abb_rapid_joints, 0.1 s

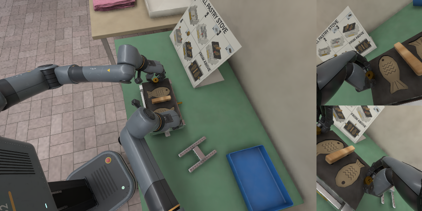R joints 71 50 -83 118 39 -83 102, 558 -46 101, 0 0 -100, 98 -22 0, 25, tips 17 27 123, 25 68 124, 6 68 124, -14 65 121. L joints 35 40 -33 102 34 -75 34, 644 164 100, 0 0 -100, -98 20 0, 24, tips 17 -27 123, 25 -67 124, 6 -68 124, -14 -65 121. Torso joints 626. Base. Camera 406 -178 723, 25 33 -91, 81 -58 1
T_ROB_R: MoveAbsJ [70.9,49.8,-83.1,117.7,39.2,-83.2,102.5], vmax, fine, tool0;
T_ROB_R: g_MoveTo 24.5;
T_ROB_R: Set_thumb [16.9,26.9,123.3];
T_ROB_R: Set_index [25.4,67.5,124.2];
T_ROB_R: Set_middle [5.6,68.2,124.2];
T_ROB_R: Set_ring [-14.1,64.7,121.4];
T_ROB_L: MoveAbsJ [34.7,39.8,-33.1,102.4,33.8,-74.7,33.6], vmax, fine, tool0;
T_ROB_L: g_MoveTo 23.9;
T_ROB_L: Set_thumb [16.8,-27.0,123.2];
T_ROB_L: Set_index [25.4,-67.0,124.1];
T_ROB_L: Set_middle [5.6,-67.6,124.3];
T_ROB_L: Set_ring [-14.2,-64.9,121.1];
Set_torso [625.7];
Set_base [0.0,0.0,0.0];

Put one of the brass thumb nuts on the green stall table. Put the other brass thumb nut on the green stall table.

T_ROB_R: MoveAbsJ [70.9,49.7,-83.1,117.5,39.2,-83.1,102.4], vmax, fine, tool0;
T_ROB_R: g_MoveTo 5.3;
T_ROB_R: Set_thumb [18.9,44.9,118.3];
T_ROB_R: Set_index [24.4,57.5,122.2];
T_ROB_R: Set_middle [5.6,62.2,123.2];
T_ROB_R: Set_ring [-14.2,61.7,121.4];
T_ROB_L: MoveAbsJ [34.7,39.8,-33.2,102.2,33.8,-74.6,33.5], vmax, fine, tool0;
T_ROB_L: g_MoveTo 5.4;
T_ROB_L: Set_thumb [18.8,-43.9,118.2];
T_ROB_L: Set_index [24.4,-59.0,122.1];
T_ROB_L: Set_middle [5.6,-64.3,122.9];
T_ROB_L: Set_ring [-14.3,-63.5,121.2];
Set_base [-0.1,0.0,0.0];
